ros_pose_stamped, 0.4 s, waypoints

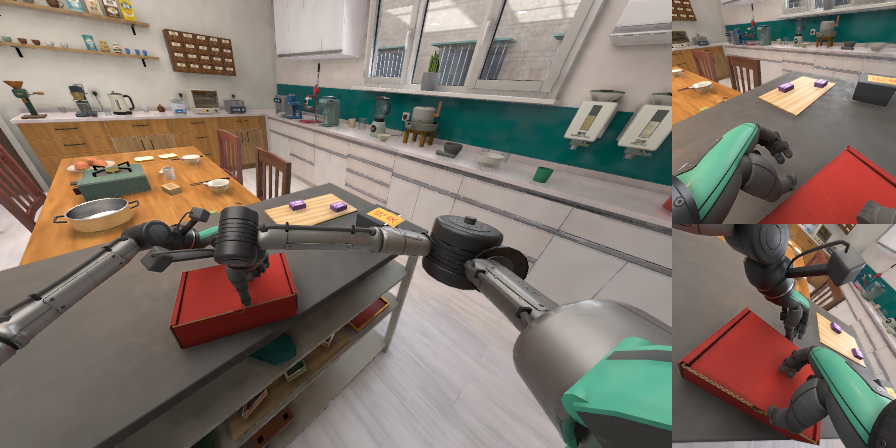R 510 -24 87, -3 -1 -100, 100 -5 -3, 52, tips 16 17 124, 24 83 125, 6 83 125, -10 40 63, -21 40 57. L 662 -30 58, -14 -56 -81, -94 34 -7, 21, tips 15 -29 124, 24 -65 126, 6 -64 125, -10 -41 66, -22 -39 60. Base. Head -25 25. Camera 142 -39 461, 76 -38 -53, -42 -91 6
right_pose: {position: {x: 0.5097, y: -0.0240, z: 0.0870}, orientation: {x: -0.726, y: -0.687, z: 0.014, w: 0.010}}
right_gripper: {position: 0.0515}
right_thumb: {thumb_x: 0.0160, thumb_y: 0.0168, thumb_z: 0.1240}
right_index: {index_x: 0.0240, index_y: 0.0834, index_z: 0.1252}
right_middle: {middle_x: 0.0058, middle_y: 0.0833, middle_z: 0.1246}
right_ring: {ring_x: -0.0099, ring_y: 0.0403, ring_z: 0.0634}
right_little: {little_x: -0.0210, little_y: 0.0396, little_z: 0.0570}
left_pose: {position: {x: 0.6621, y: -0.0301, z: 0.0585}, orientation: {x: 0.540, y: -0.784, z: 0.200, w: 0.229}}
left_gripper: {position: 0.0205}
left_thumb: {thumb_x: 0.0152, thumb_y: -0.0288, thumb_z: 0.1244}
left_index: {index_x: 0.0241, index_y: -0.0647, index_z: 0.1255}
left_middle: {middle_x: 0.0063, middle_y: -0.0639, middle_z: 0.1248}
left_ring: {ring_x: -0.0096, ring_y: -0.0407, ring_z: 0.0663}
left_little: {little_x: -0.0215, little_y: -0.0391, little_z: 0.0598}
base: {forward: 0.0000, left: 0.0000, turn_left: 0.000}
head: {pan: -0.437, tilt: 0.436}

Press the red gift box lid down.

right_pose: {position: {x: 0.5087, y: -0.0238, z: 0.0822}, orientation: {x: -0.726, y: -0.686, z: 0.033, w: 0.028}}
right_gripper: {position: 0.0604}
right_thumb: {thumb_x: 0.0150, thumb_y: 0.0088, thumb_z: 0.1240}
right_index: {index_x: 0.0240, index_y: 0.0844, index_z: 0.1252}
right_middle: {middle_x: 0.0068, middle_y: 0.0849, middle_z: 0.1257}
right_ring: {ring_x: -0.0099, ring_y: 0.0403, ring_z: 0.0654}
right_little: {little_x: -0.0209, little_y: 0.0386, little_z: 0.0593}
left_pose: {position: {x: 0.6626, y: -0.0301, z: 0.0580}, orientation: {x: 0.541, y: -0.784, z: 0.200, w: 0.230}}
left_gripper: {position: 0.0202}
left_thumb: {thumb_x: 0.0149, thumb_y: -0.0291, thumb_z: 0.1242}
left_middle: {middle_x: 0.0063, middle_y: -0.0642, middle_z: 0.1244}
left_ring: {ring_x: -0.0096, ring_y: -0.0407, ring_z: 0.0664}
left_little: {little_x: -0.0214, little_y: -0.0391, little_z: 0.0598}
base: {forward: 0.0001, left: 0.0001, turn_left: 0.000}
